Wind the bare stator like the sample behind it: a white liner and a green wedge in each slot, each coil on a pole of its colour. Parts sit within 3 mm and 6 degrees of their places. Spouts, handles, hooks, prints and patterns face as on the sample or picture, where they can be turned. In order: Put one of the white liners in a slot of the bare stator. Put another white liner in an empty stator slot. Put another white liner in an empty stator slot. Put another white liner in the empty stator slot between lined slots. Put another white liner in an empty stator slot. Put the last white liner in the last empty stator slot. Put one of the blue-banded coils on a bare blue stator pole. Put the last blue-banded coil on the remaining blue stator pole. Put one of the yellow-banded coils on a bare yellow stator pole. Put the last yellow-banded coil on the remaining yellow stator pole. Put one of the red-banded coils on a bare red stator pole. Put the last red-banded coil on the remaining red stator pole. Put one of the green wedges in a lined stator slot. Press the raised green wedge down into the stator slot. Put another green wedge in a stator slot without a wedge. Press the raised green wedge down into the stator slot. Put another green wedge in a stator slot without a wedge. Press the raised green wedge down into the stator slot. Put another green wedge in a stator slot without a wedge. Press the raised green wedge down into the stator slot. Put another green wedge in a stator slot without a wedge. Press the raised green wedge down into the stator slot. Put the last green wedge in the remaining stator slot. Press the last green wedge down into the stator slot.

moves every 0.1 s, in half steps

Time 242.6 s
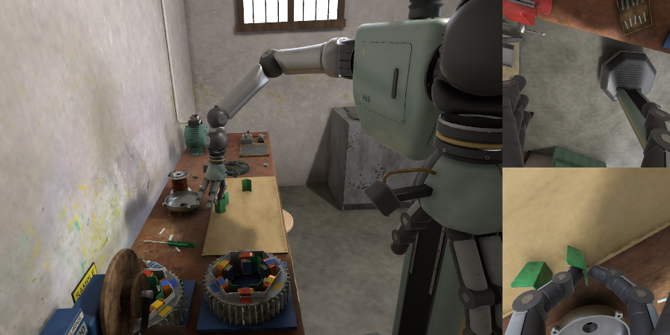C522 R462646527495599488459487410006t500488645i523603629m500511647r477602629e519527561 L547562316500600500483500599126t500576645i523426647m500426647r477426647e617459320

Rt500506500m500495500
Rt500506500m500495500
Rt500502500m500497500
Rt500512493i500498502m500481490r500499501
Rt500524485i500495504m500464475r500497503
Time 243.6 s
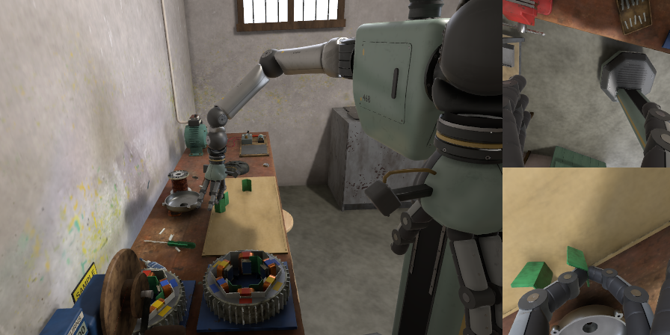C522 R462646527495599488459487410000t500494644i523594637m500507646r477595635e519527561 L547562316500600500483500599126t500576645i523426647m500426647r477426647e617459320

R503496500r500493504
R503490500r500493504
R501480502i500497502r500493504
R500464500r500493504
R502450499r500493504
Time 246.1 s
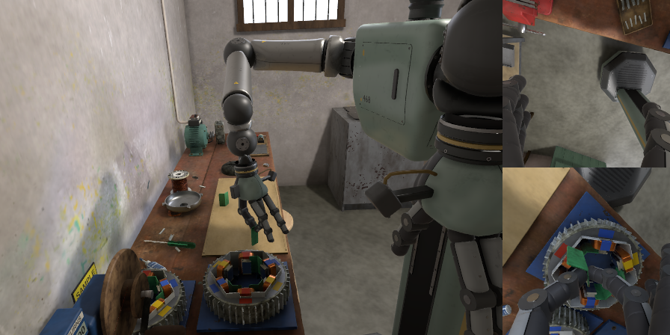C522 R499620437511599489572485433000t500494644i523587641m500507646r477577645e491516513 L547562316500600500483500599126t500576645i523426647m500426647r477426647e617459321

R537504414499466498500
R531510426500472500500
R525518445498478501500
R518522463498484501500
R510524483
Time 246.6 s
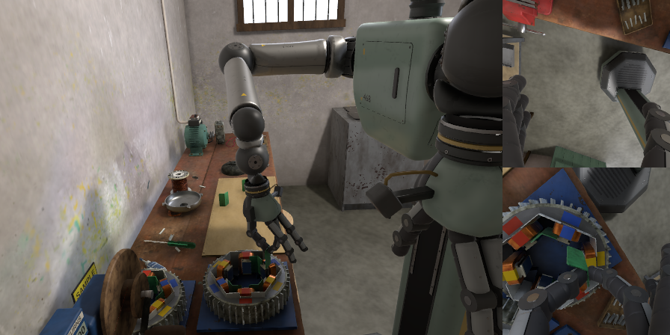C522 R506625420513599492585485450000t500494644i523587641m500507646r477577645e489518492 L547562316500600500483500599126t500576645i523426647m500426647r477426647e617459320

R503520498
R501510502
hold
hold
hold
hold
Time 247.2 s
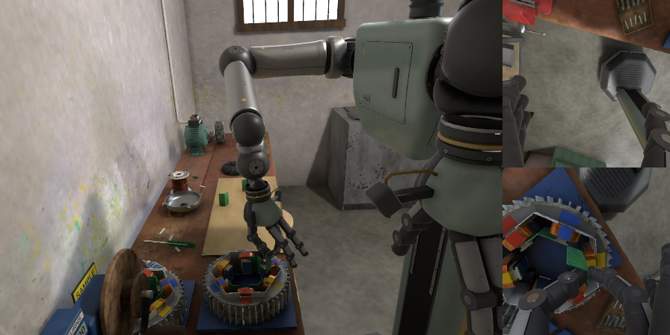C522 R506627420513599492585485450000t500494644i523587641m500507646r477577645e489520491 L547562316500600500483500599126t500576645i523426647m500426647r477426647e617459320

hold
R501500504
hold
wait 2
R502502503t500529481m500456462
R502506503
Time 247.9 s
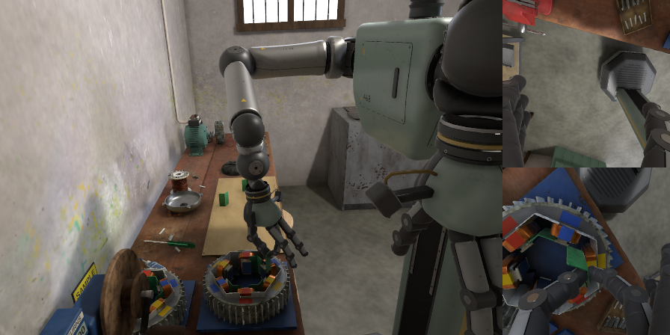C522 R506628420513599492585485450000t500494644i523587641m500507646r477577645e489521491 L547562316500600500483500599126t500576645i523426647m500426647r477426647e617459320

R501510502
R501512502
R501510502
R501508502
R502508503
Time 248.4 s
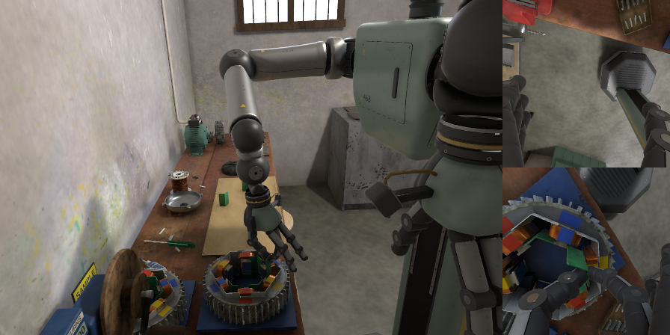C522 R506631420513599492585485450000t500494644i523587641m500507646r477577645e489523491 L547562316500600500483500599126t500576645i523426647m500426647r477426647e617459320

R502508503
R502508503
R502508503
hold
hold
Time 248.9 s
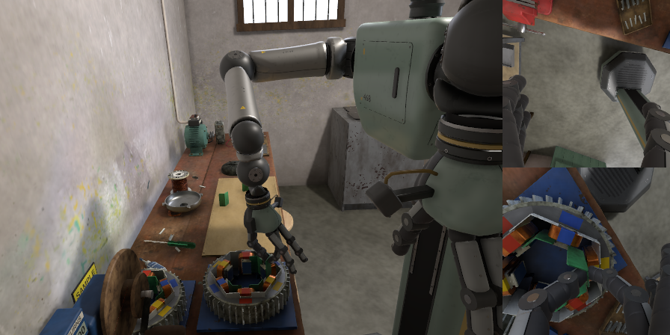C522 R506632420513599492585485450000t500494644i523587641m500506646r477577645e490523491 L547562316500600500483500599126t500576645i523426647m500426647r477426647e616459320

R503512505507498510500
R502516506513498522500
R505518504516500526500e508496433
R508522501516500526500t500530479m500457465
R510520503512500516500
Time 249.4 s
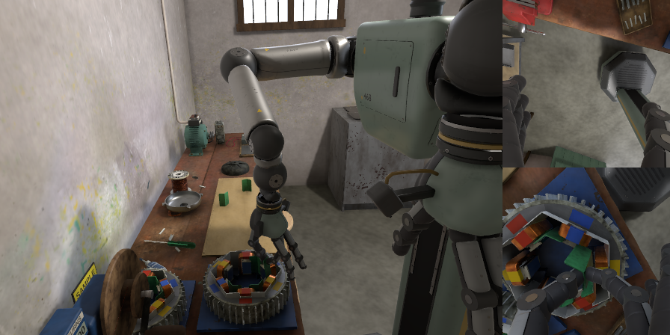C522 R505633421496600502586505450000t500492644i523587641m500505644r477577645e491521479 L547562316500600500483500599126t500576645i523426647m500426647r477426647e616459320

R508518504
Rm500459468
R503512508500500500500
R505514507
R508522504
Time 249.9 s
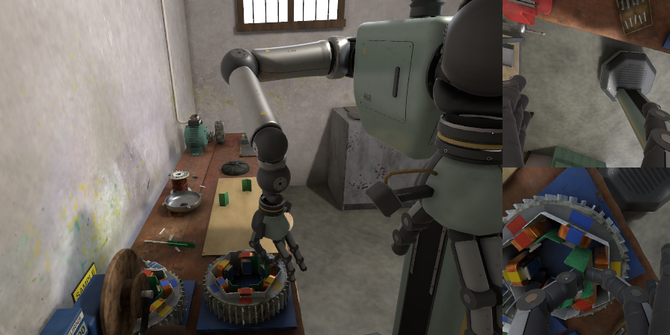C522 R506634420493600503586508450000t500491644i523587641m500504644r477577645e491522477 L547562316500600500483500599126t500576645i523426647m500426647r477426647e616459320

R510532503
R511540505
R509540506
R508534504
hold
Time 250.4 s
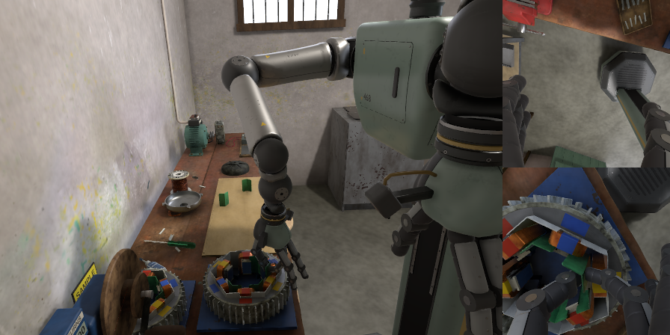C522 R507640420493600504586508450000t500491644i523587641m500504643r477577645e492526475 L547562316500600500483500599126t500576645i523426647m500426647r477426647e616459320

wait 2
Rt500526485m500468478
R501498502t500509496m500488494
Rt500499500m500499500
Rm500501500
R500498503
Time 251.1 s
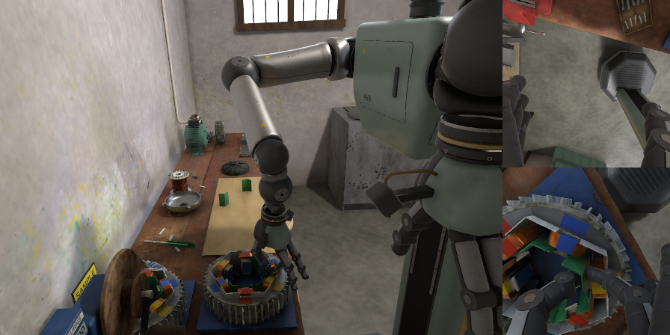C522 R507640420493600504586508450000t500489645i523587641m500505644r477577645e492526475 L547562316500600500483500599126t500576645i523426647m500426647r477426647e616459320

R500496503t500500499
R501480502t500497499i500501499m500502500r500502499
R501464502t500495499m500503500
R501462502m500504500
R501468502t500497500i500505497r500507497
